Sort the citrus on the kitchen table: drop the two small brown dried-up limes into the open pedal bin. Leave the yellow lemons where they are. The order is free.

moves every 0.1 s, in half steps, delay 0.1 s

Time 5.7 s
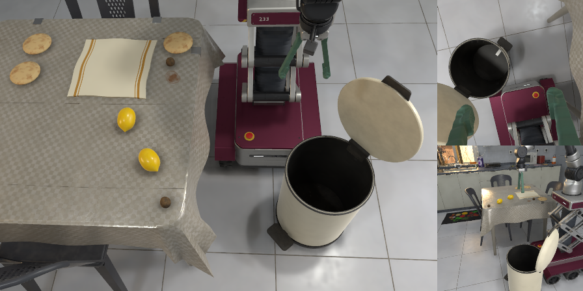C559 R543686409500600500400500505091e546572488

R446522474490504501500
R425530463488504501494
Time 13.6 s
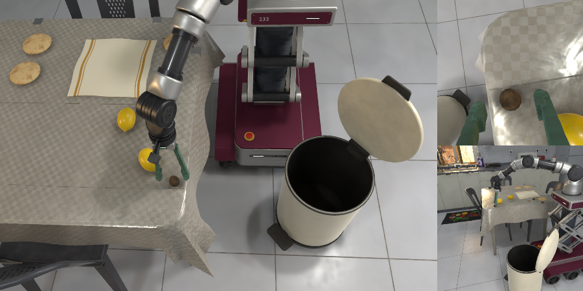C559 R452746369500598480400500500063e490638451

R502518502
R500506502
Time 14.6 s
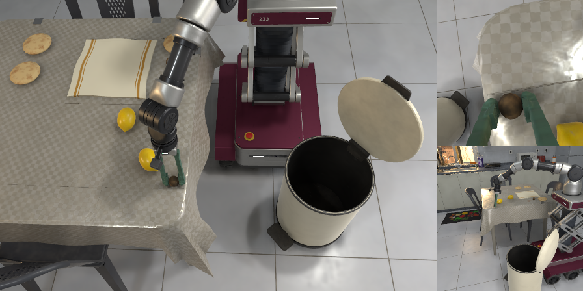C559 R452750368499598480400499500029e490640451

hold
R501476510500500500507
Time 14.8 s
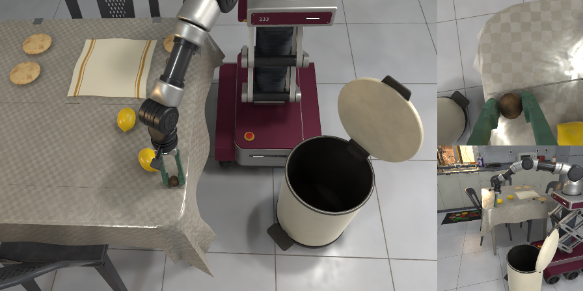C559 R452750368499598480400499500028e490640451

R501452514
R501430518
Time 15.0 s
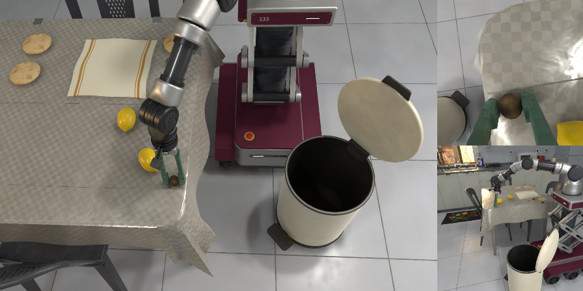C559 R452747368499598480400499500028e490636452

R501424520
R501436516
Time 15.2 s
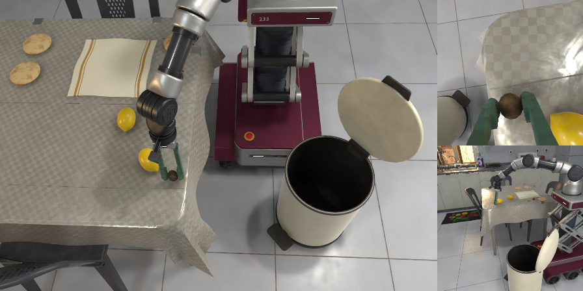C559 R452739370499598479400499500028e491628454

R503456514
R503478508
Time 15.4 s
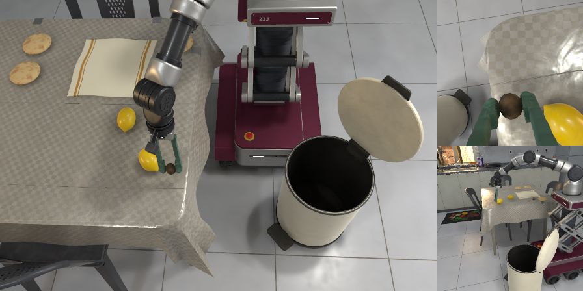C559 R452733371499598480400499500028e491625455

hold
R500498504
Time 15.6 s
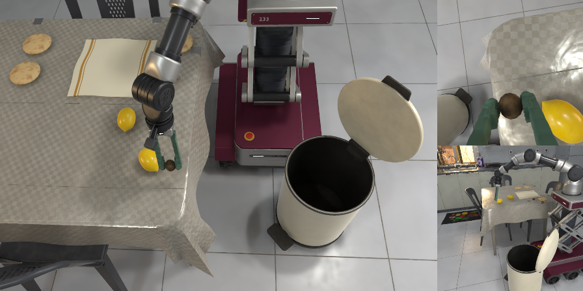C559 R452731371499598480400499500028e492624455

hold
hold
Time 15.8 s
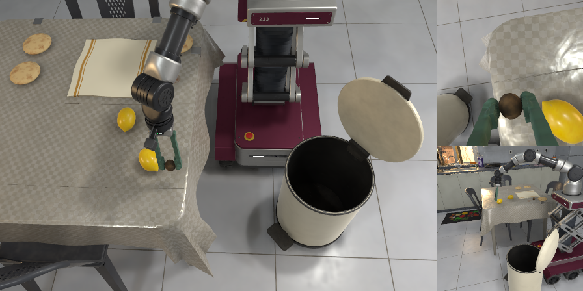C559 R452731371499598480400499500028e492624455

hold
hold
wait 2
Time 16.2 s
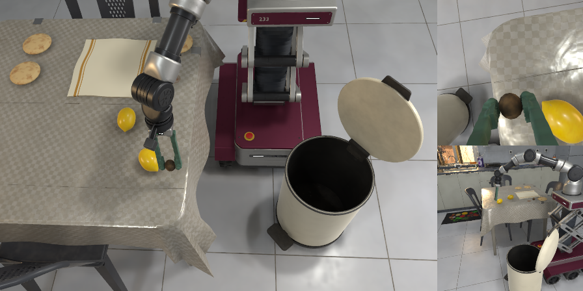C559 R452731371499598480400499500028e491624456

R521492510
R545484515
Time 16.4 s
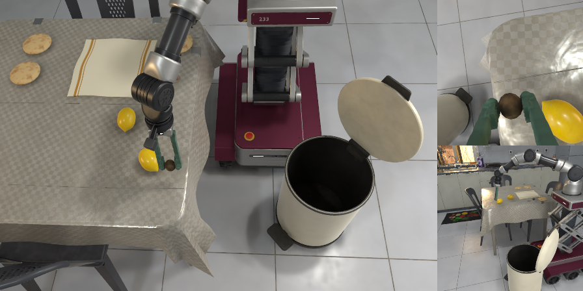C559 R453731372500598480400500500028e492623456

R572476519
R588474524
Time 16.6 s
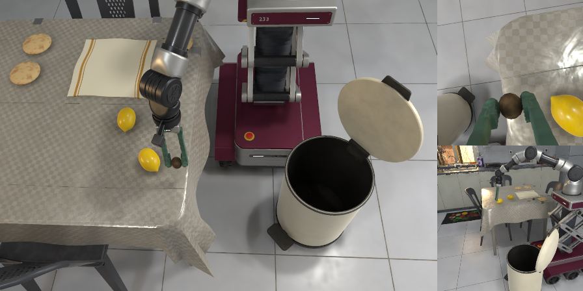C559 R459729373499598479400499500028e494620456

R596474527
R600478529504500500500
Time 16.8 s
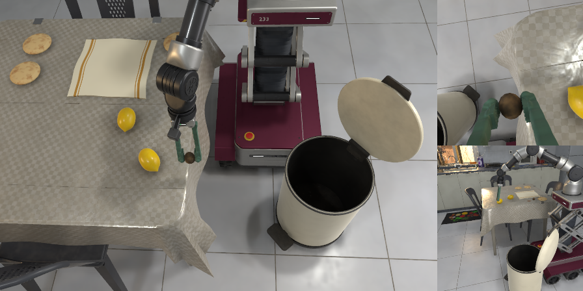C559 R472726376499598479400499500028e503608458

R603482531
R602488529506500498500
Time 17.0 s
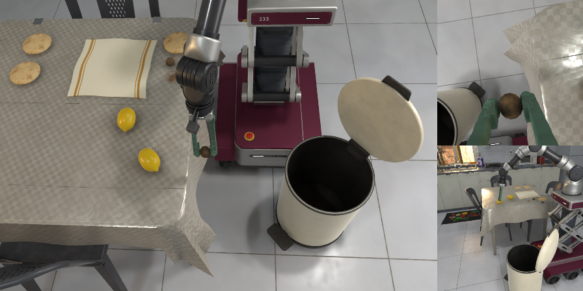C559 R480724378499598480400499500028e506605459

R604492528
R604496528506500500500
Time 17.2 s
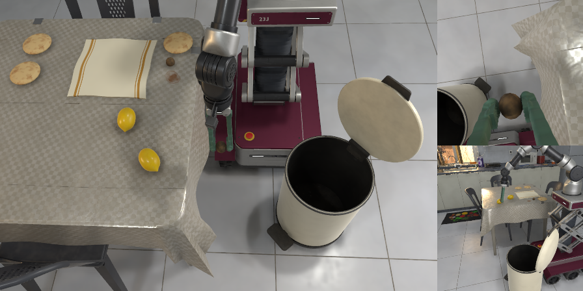C559 R494723382499598482400499500028e516598460

R604502528
R602508529504500500500
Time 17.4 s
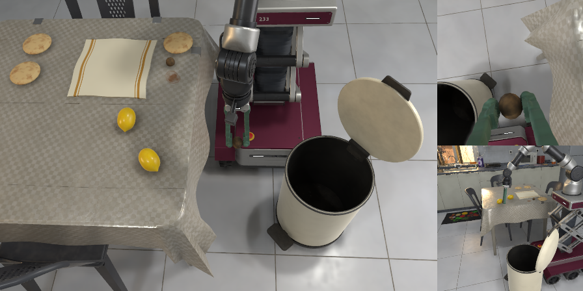C559 R506723385499599483400499500028e523595461

R600514529506500498500
R602520529506500498500
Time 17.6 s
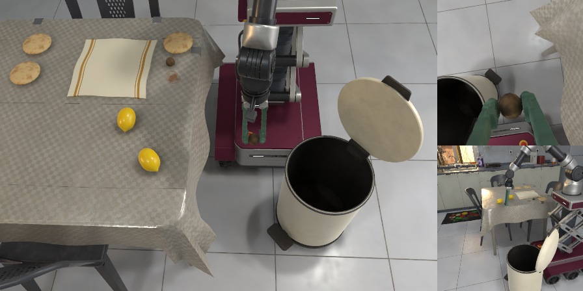C559 R517725388499599485400499500028e530594460

R600528527506500500500
R596534527504500500500
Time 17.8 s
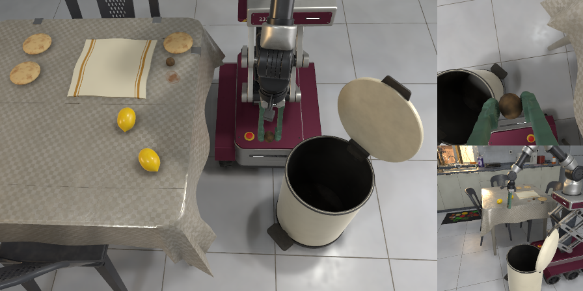C559 R528728391499599487400499500028e537594459

R596542527504500500500
R592548525504500500500
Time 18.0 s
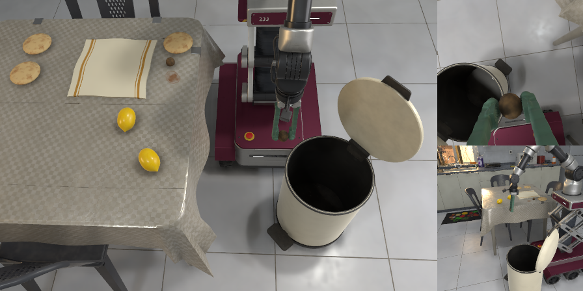C559 R539733393499599489400499500028e544596458

R586554524504500500500
R584560524504500498500
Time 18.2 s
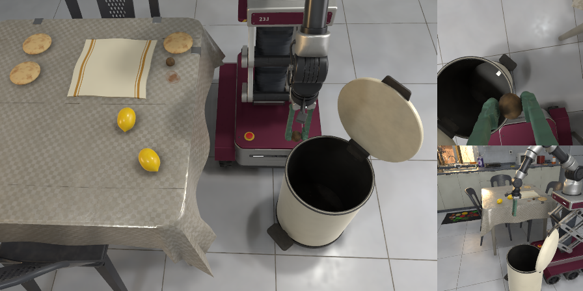C559 R548739396499600491400499500028e550599456

R580566524504500498500
R576572522504500500500
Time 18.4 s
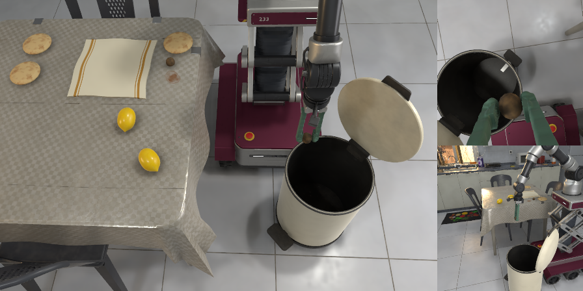C559 R555744398500600492400500500028e553601454

R572578519504500500500
R565582517504500500500
